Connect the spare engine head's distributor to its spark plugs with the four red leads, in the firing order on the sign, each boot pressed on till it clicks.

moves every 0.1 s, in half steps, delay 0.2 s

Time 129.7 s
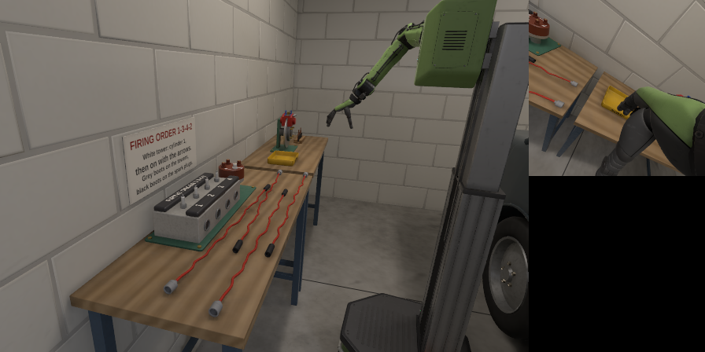C519 R599565662500600500408500539096t515488623i521606624m504606625r487607622e665458647

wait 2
Ri501500500r500489501
Ri502500500m501500500r500458494
Rm502500500r502436467
Rm502500500r503447447
Ri501500500r502475456
Rr501495477
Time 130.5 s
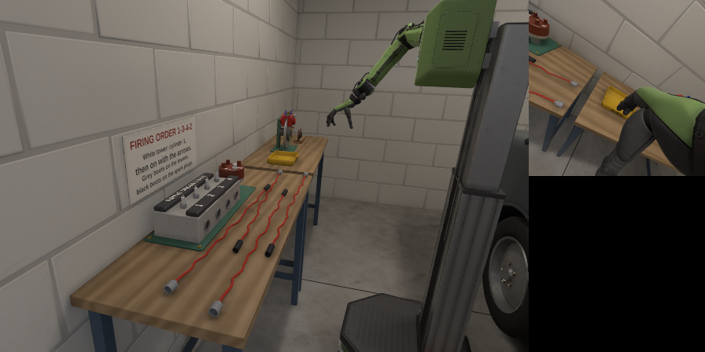C519 R599565662500600500408500539096t515488623i523605624m505606625r488552605e665458647

Rr500499493
Rr500500495
Rr500501496 B500500503
B500500510
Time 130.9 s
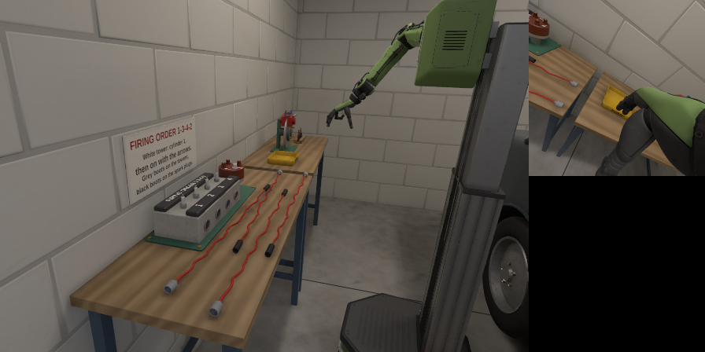C519 R599565662500600500408500539096t515488623i524605624m506606625r490539570e665458647

B500500520
R498500499 B500500530
R497500498 B500500540
R497498498 B500500550
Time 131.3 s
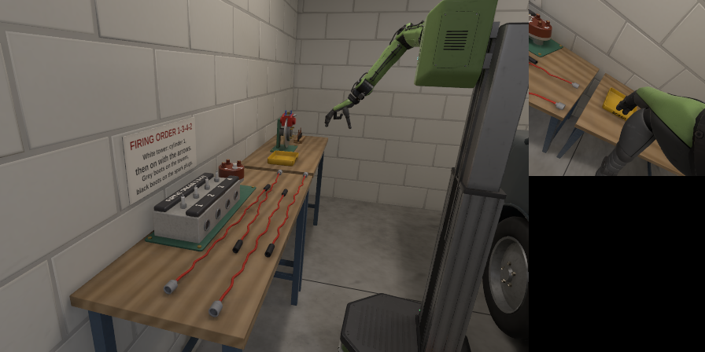C519 R596565661500600500407500536096t515488623i524605624m506606625r490540566e662458647

B500500558
B500500564
B500500570
R498498499 B500500576
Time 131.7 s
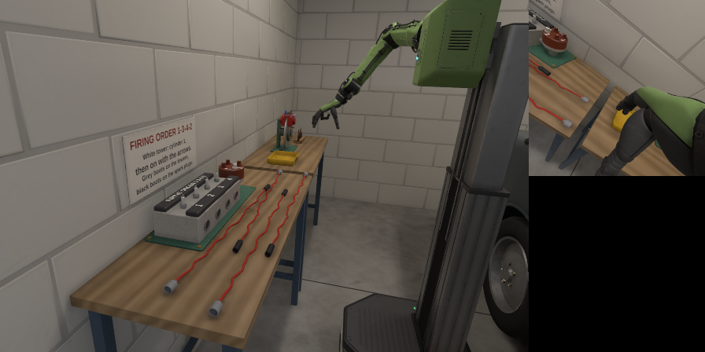C519 R573565649500600500402500521096t515488623i524605624m506606625r490540566e638458646

B500500580
B500500584
R500500497 B500500585
B500500586
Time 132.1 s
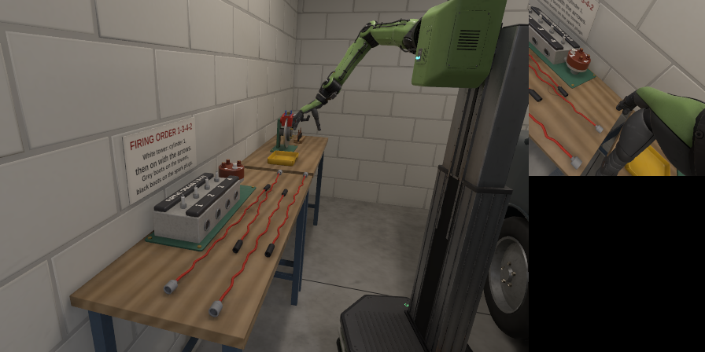C519 R549564631500600500400500502096t515488623i524605624m506606625r490540566e617458641

B500500584
B500500582
B500500579
B500500575
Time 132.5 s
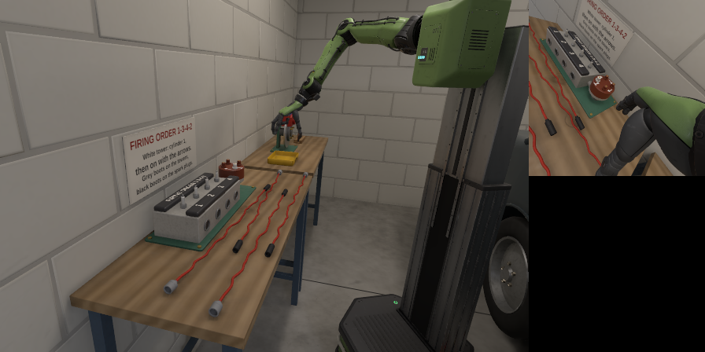C519 R525565602500600500402500478096t515488623i524605624m506606625r490540566e587458628

B500500569
B500500561
R502500501 B500500553
B500500545
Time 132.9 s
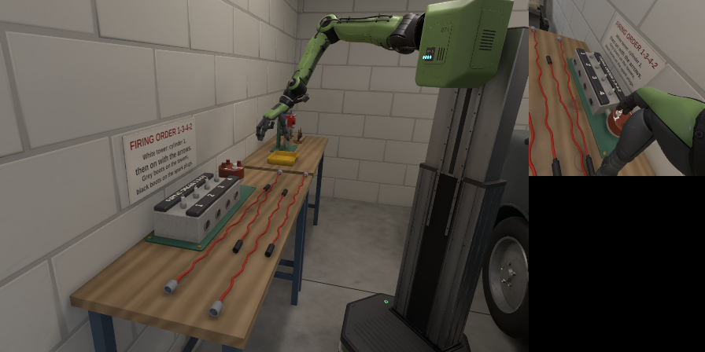C519 R509565572500600500409500457096t515488623i524605624m506606625r490540566e565458611

B500500537
B500500526
R500500503 B500500516
B501500506
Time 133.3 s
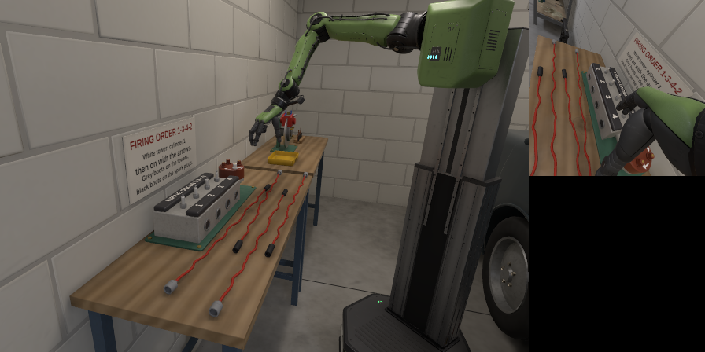C519 R503565552500600500416500446096t515488623i524605624m506606625r490540566e553458598

B507500501
B518500499
B532500500
B544500500
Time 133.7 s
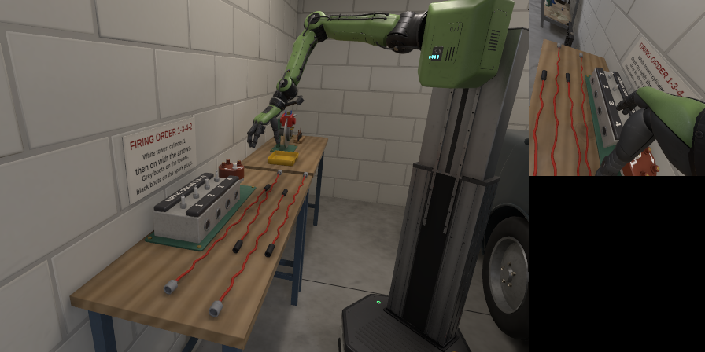C519 R501564547500600500418500443096t515488623i524605624m506606625r490540566e548458594

B554500500
B560500500
B565500500
R502500501 B567500500
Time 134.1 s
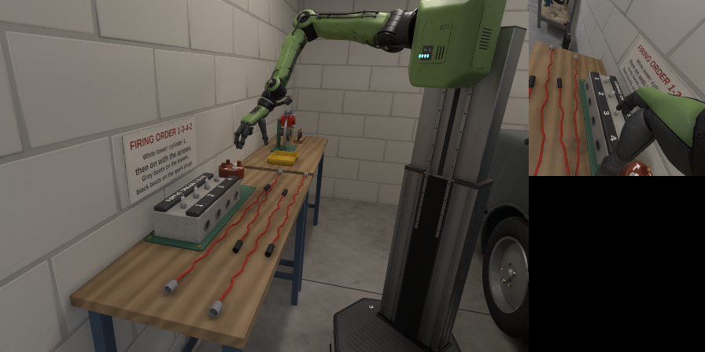C519 R488565538500600500418500443096t515488623i524605624m506606625r490540566e536458585

B567500500
B563500501
B558500501
B550500500
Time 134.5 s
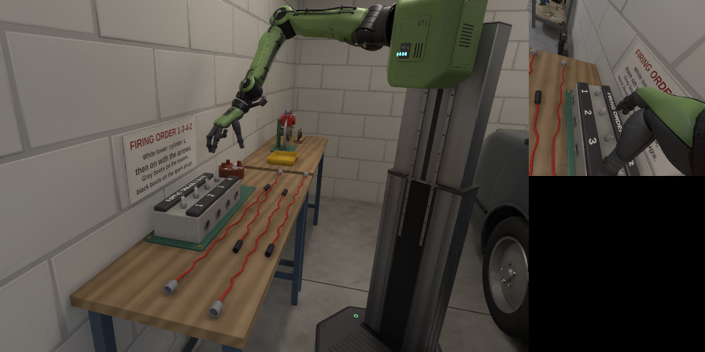C519 R465565522500600500418500443096t515488623i524605624m506606625r490540566e514458570

B539500500
B527500500
B514500500
B504500497
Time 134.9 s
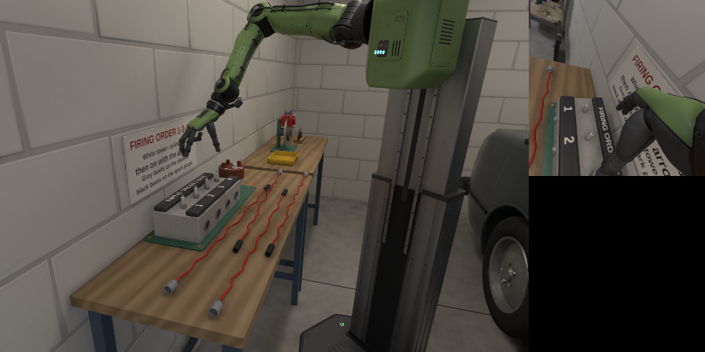C519 R447565510500600500418500443096t515488623i524605624m506606625r490540566e496458558

B499500489
B499500478
B500500466
R499502502 B500500456
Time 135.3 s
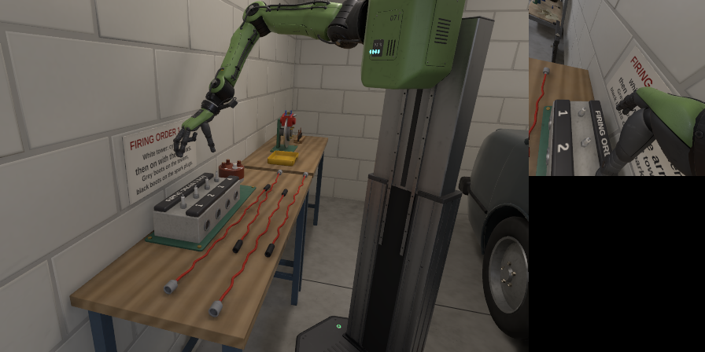C519 R445565509500600500417500444096t515488623i524605624m506606625r490540566e494458557

B500500447
B500500438
B500500431
B500500425
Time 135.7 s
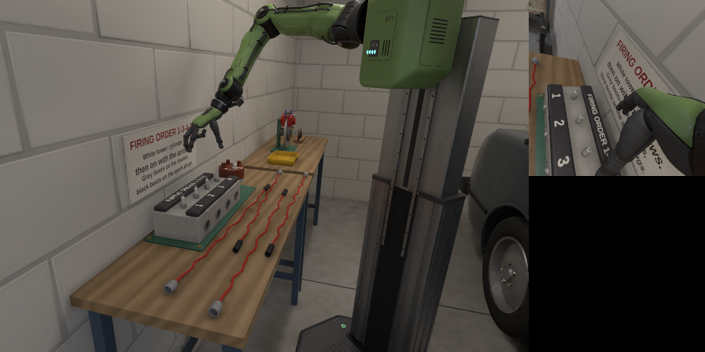C519 R451565531500600500410500456096t515488623i524605624m506606625r490540566e509458573

R500500500 B500500421
R500500500 B500500418
B500500417
B500500417
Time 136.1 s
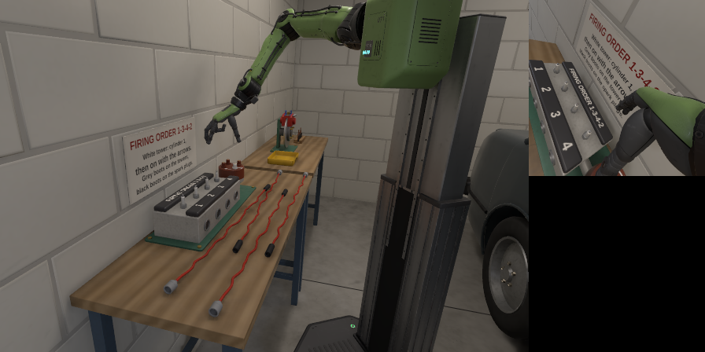C519 R464565557500600500404500474096t515488623i524605624m506606625r490540566e526458586

B500500418
B500500422
B500500427
B500500433
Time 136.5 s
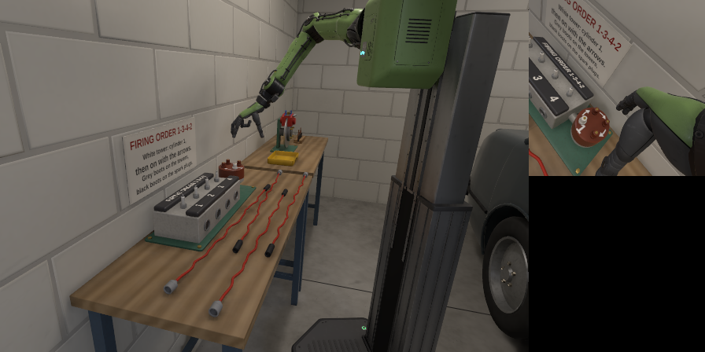C519 R487565587500600500400500497096t515488623i524605624m506606625r490540566e554459600

B500500441
B500500450
B500500460
B500500470
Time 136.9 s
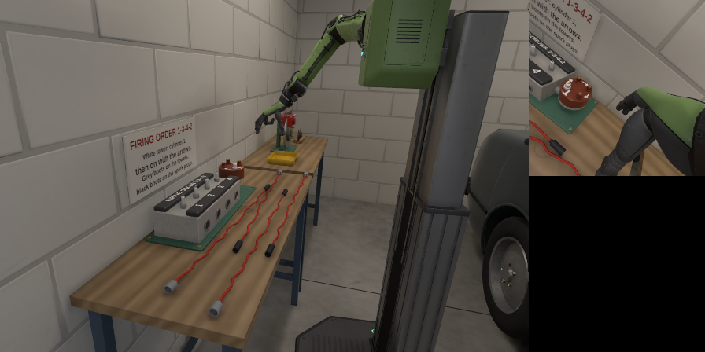C519 R511565606500600500401500517096t515488623i524605624m506606625r490540566e579459606

R497498498 B500500481
B500500492
R497498498
hold
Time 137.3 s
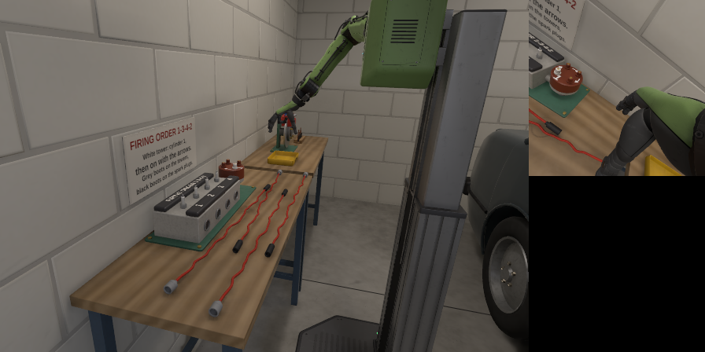C519 R524565614500600500404500526096t515488623i524605624m506606625r490540566e591458607

hold
hold
hold
R509502495495494503500t500508501i500489501m500492500
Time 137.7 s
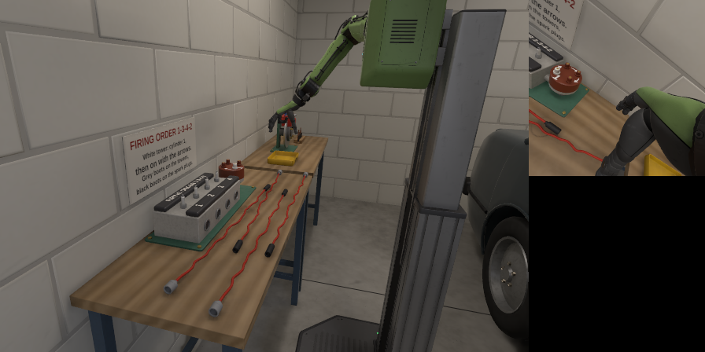C519 R523565614500600500404500526096t515488623i524605624m506606625r490540566e591458607

R517508488490488510500t500512501i500485501m500488500
R528514484488484519500t500512501i500486500m500488500
R532520479489482524500t500512500i500489500m500488500
R529526477494486531500t500513500i500488500m500488500
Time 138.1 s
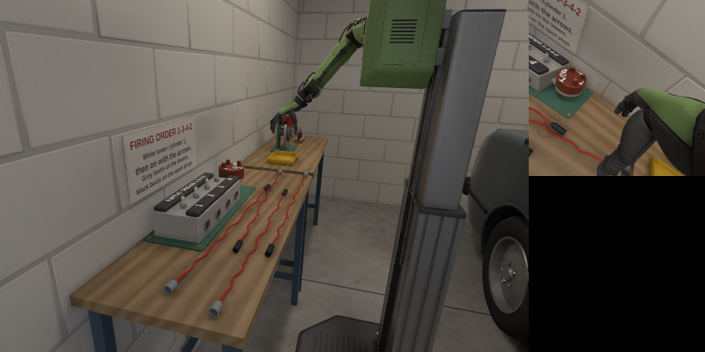C519 R525566612496600495402497521083t515497624i524593626m506597625r490540566e596461607

R520534478500492533500t500513500i500487500m500488500
R511540476506500531500t500512500i500488500m500488500
R501546476513508526500t500511500i500488500m500488500
R493552477517516521500t500510500i500495500m500488500
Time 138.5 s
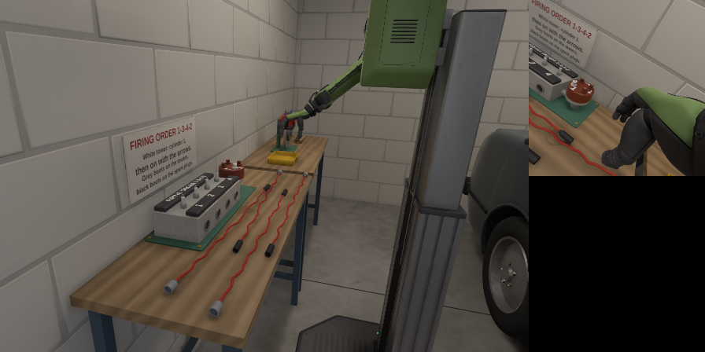C519 R530572608475596491404476513054t515511624i524578625m506583625r490540566e617481603

R486558476519520515500t500509500i500495500m500495500
R480562477521524506500t500502500m500495500
R472564478521528496500t500503500
R465566477518528486500t500504499i500497499m500496499
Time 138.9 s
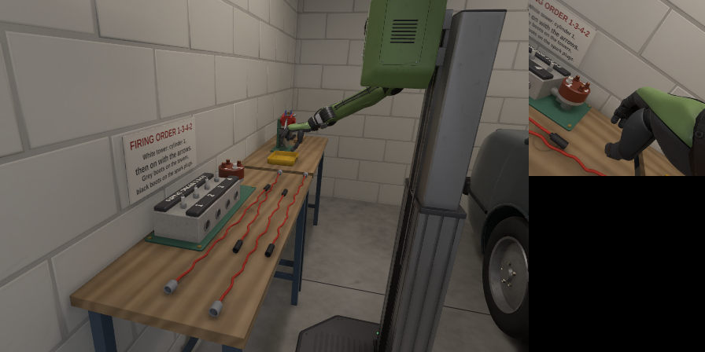C519 R527582603462592506410462520033t515523624i524570625m506571625r490540566e629507588

R457564477516524477500t501515496i499492498m500492497r500500498
R451564472511520470500t500503500i500498500m500498500r500500499
R449562468506514467500t501509498i500496499m500495499r500500498
R452562464501508470500t499493502i501505501m500504502r500500501
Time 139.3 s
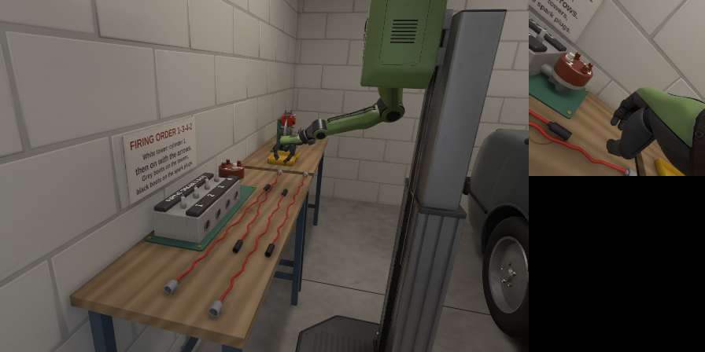C519 R519598599479595525410471534017t516532622i523563624m506564624r490540565e619536564

R459558465497502475500
R469552471495500483500
R482540478496498492500
R491524488
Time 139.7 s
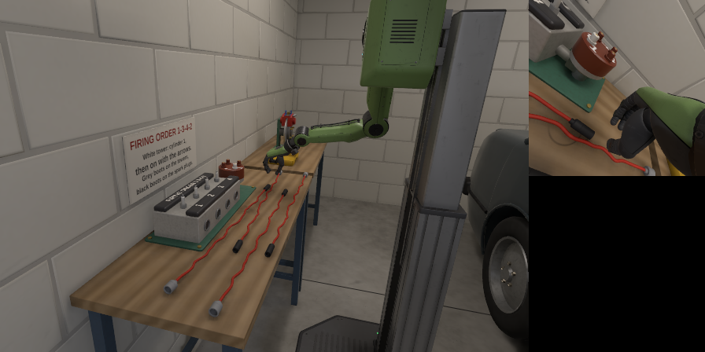C519 R512609592496597524408487537025t515527624i524568625m506567625r490540566e606544554

hold
hold
hold
R486508489497500500500t501504499i499499500m500498499
R475516477496500499500t502514497i499494499m500493498r500500498
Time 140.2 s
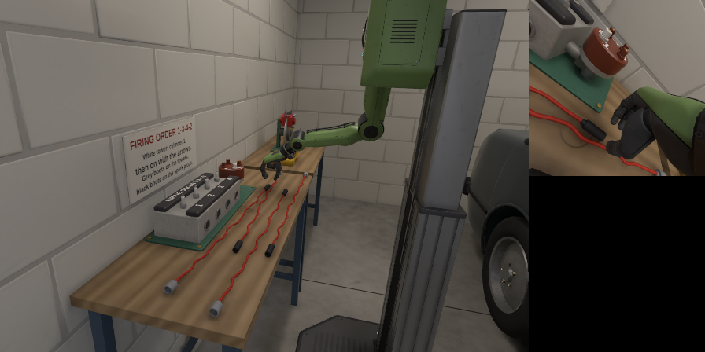C519 R510613590498597523407490536028t514526624i524568625m506568626r490540566e601547550

R470528474494498501500t501505499i500498500m500497499r500501500
R476536479496498499500t501515496i499493498m500493498r500500498
R484536485497498500500t499494502i500501501m500502501r500500501
R493530492t499493502
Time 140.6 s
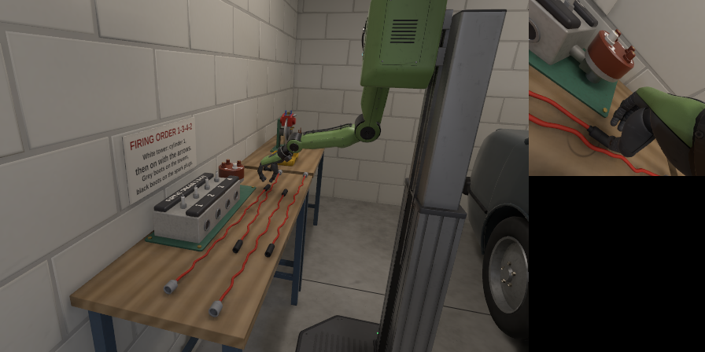C519 R506616587498598521407491536015t516534623i523565625m506563624r490540565e596548548

R499526494t500489503i501503501
R501522498498500499500t501492502r500500501
R499516502
Rt501498500
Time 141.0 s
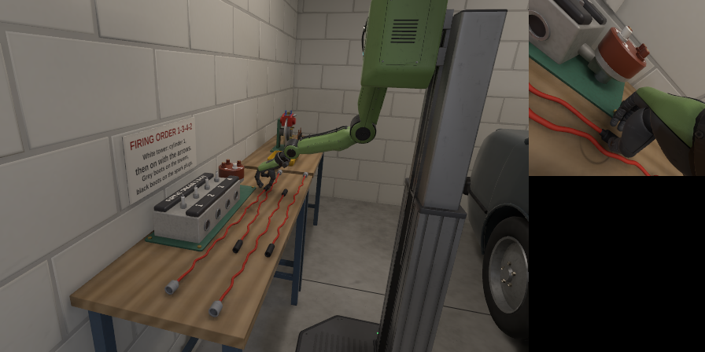C519 R504623584498598519407491535022t514529624i524565625m506565625r490540566e591549545

Rt502500500
hold
Rt502505500i500497500m500496500
R504508501i500496500
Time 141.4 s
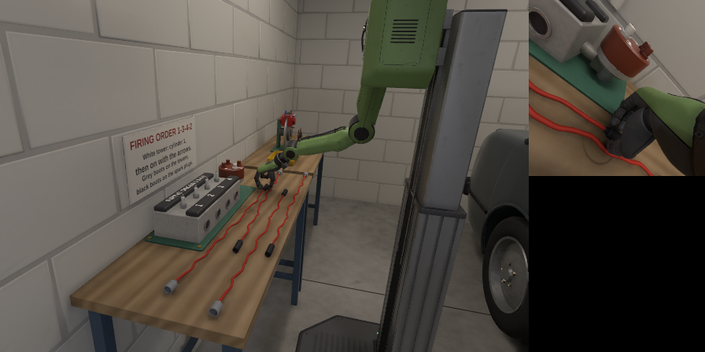C519 R503623584498598519407492535024t513527624i524565625m506565625r490540566e591549545

R507508501t501505500i500496500m500495500
Rt501505500i500496500m500495500
Rt501499500i500495500m501500500
Rt502506498i499497499m500497498
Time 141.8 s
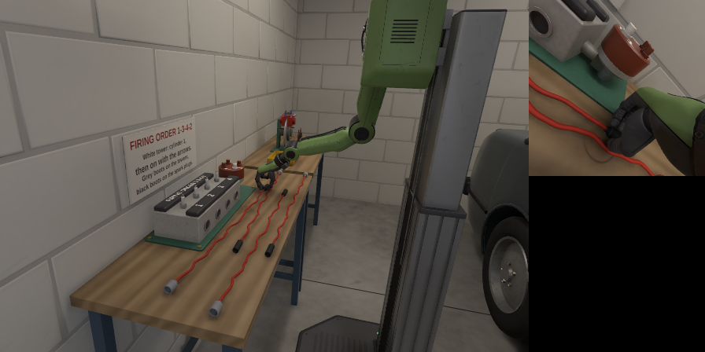C519 R504623584498598519407492535017t514530624i524562625m506562625r490540566e591549545

Rt503517495i498492497m500491496r500500497
Rt504527490i497488495m499486494
Rt504529489i498487495m499486494r500500497
Rr500500497
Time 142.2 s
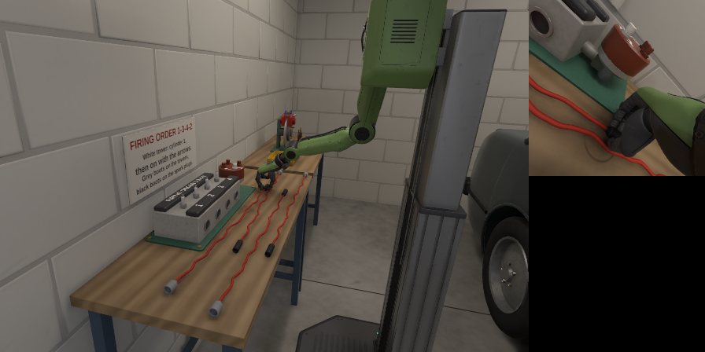C519 R504623584498598519407492535014t514531624i524560625m506561625r490540566e591549545

Rr500500497
R500500503
R498484503r500501497
R493462502499502504500
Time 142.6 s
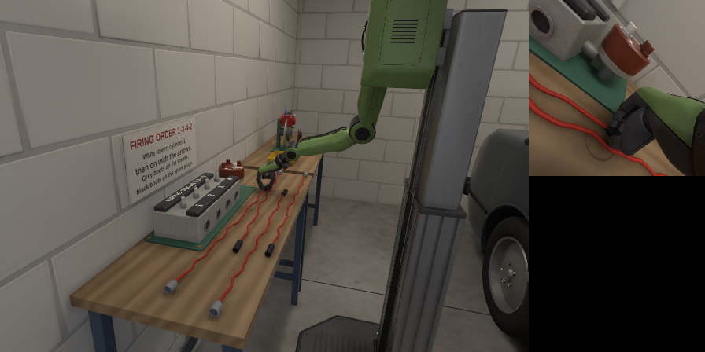C519 R504624584498598518407492535008t514535623i523558624m506559624r490540561e591549545

R490438497496508512500
R487428490491512518500r500501497
R486432486487516523500
R484444482483516528500
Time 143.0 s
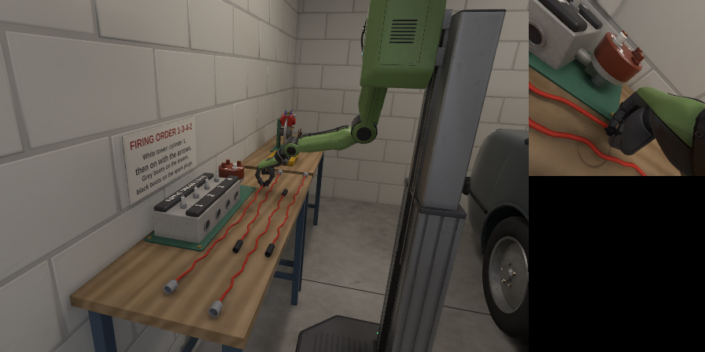C519 R503615584494598517409488538008t514535623i523558624m506559624r490541558e596548546

R481454482482516529500
R482460481479516530500
R480464480478516528500
R480468480478514528500
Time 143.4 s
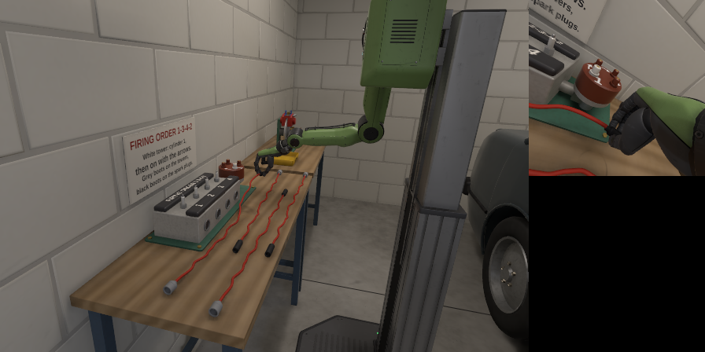C519 R498603580476597507417476551008t514535623i523558624m506559624r490542556e601548546

R479468478478512528500
R479468478476512530500
R479466475475512529500
R475464473475510529500
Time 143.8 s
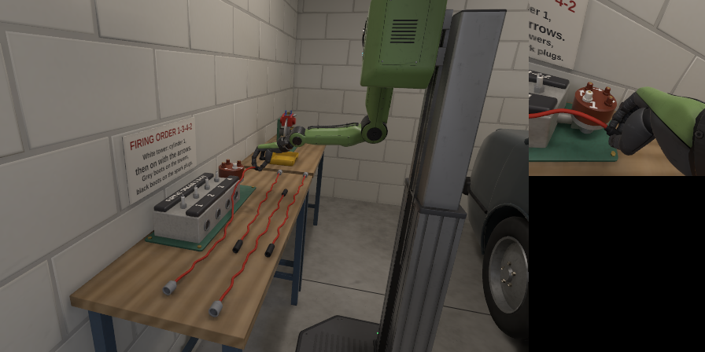C519 R494597576460591496427470562008t514535623i523558624m506559624r490542556e602548545

R466458468476508530500
R458452462476508530500
R446448455475506529500
R437448451473506527500
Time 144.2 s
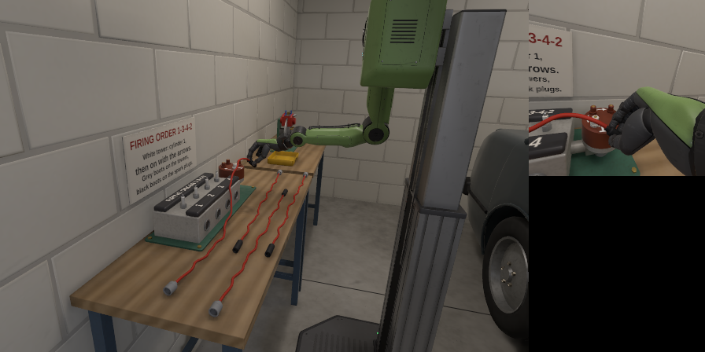C519 R487588569439577484440468573008t514535623i523558624m506559624r490542556e602549541

R436456452472506526500
R443468455471506523500
R451478462470506522500
R458482467469506524500
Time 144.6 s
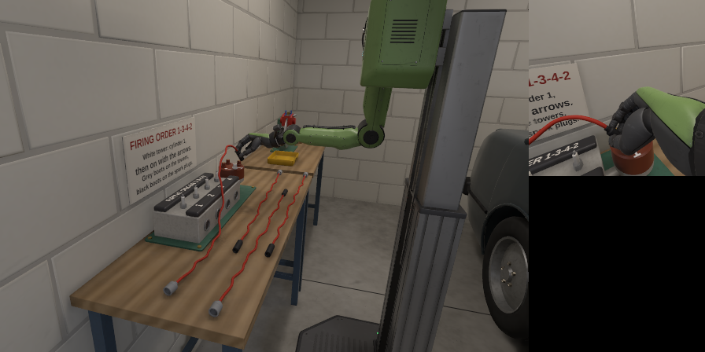C519 R474577559425560474449472582008t514535623i523558624m506559624r490542556e593551533

R464488469469506524500
R465492470470506522500
R465500473470506519500
R464508474470504519500
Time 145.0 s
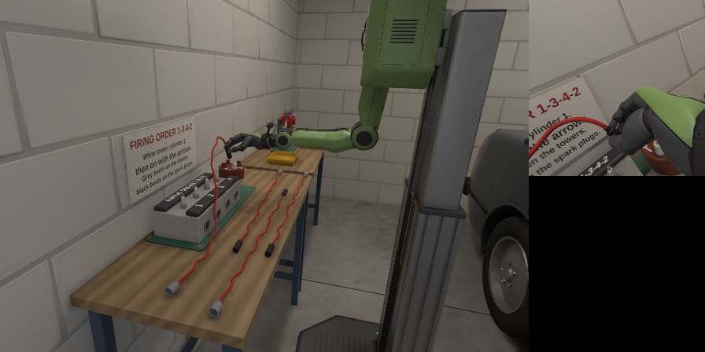C519 R466573553416543467456482588008t514535623i523558624m506559624r490542556e588551528

R468520480475504516500
R472528483480502512500
R481532492487502507500
R490528497
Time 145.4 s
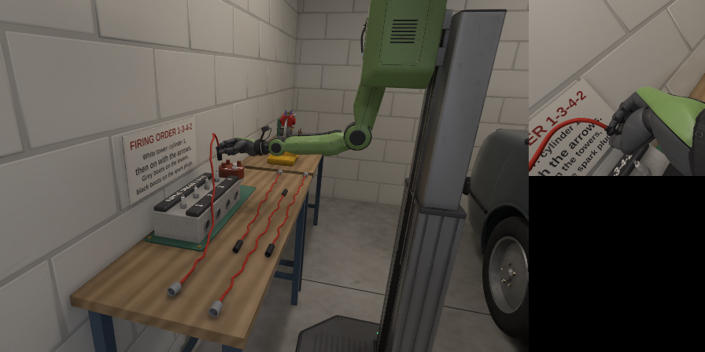C519 R459574547410524463461495592008t514535623i523558624m506559624r490542556e580551524

R494516501497500500500
hold
R500500500
hold
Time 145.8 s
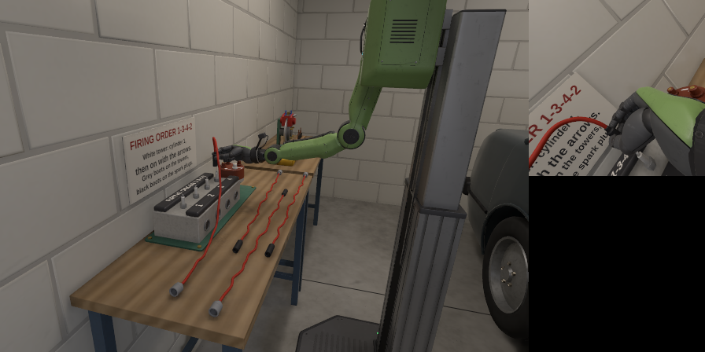C519 R456580546409518462461500592008t514535623i523558624m506559624r490542556e575550524

hold
hold
R503504500495500496500
R504506498491500495500
R504510498
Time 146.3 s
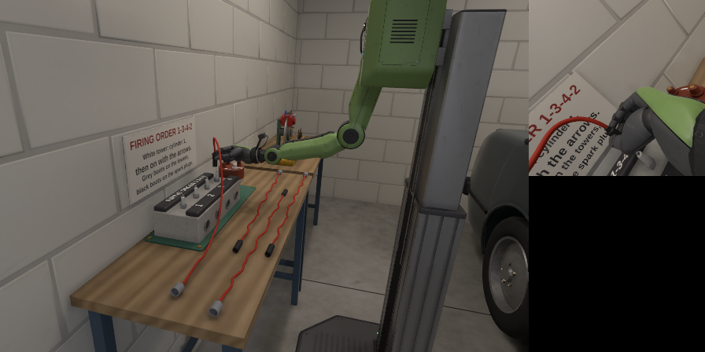C519 R456580546409518462461500592008t514535623i523558624m506559624r490542556e575550524

R501512498
R500516500500500500500
R500516500
R500516500
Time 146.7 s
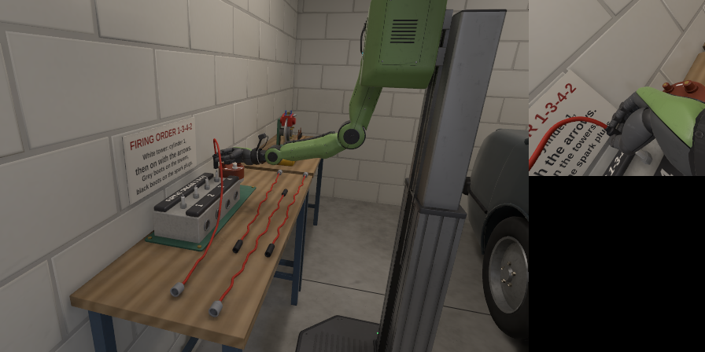C519 R456581546410519462462504592008t514535623i523558624m506559624r490542556e576550524

R500516500
R500512500
hold
hold
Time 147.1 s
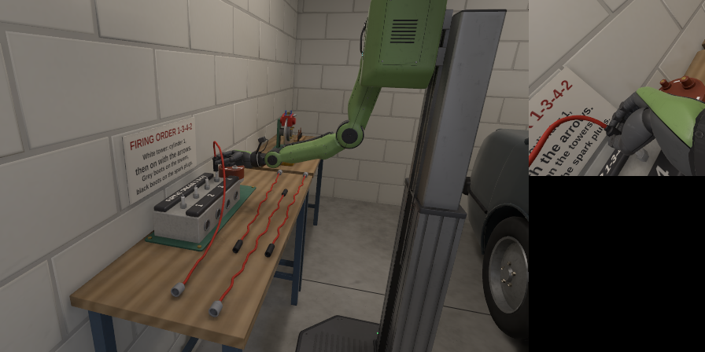C519 R457585546410519462462504592011t514534624i524559625m506560625r490542556e574550525

hold
R498504499
R498510499499500502500
R498516499
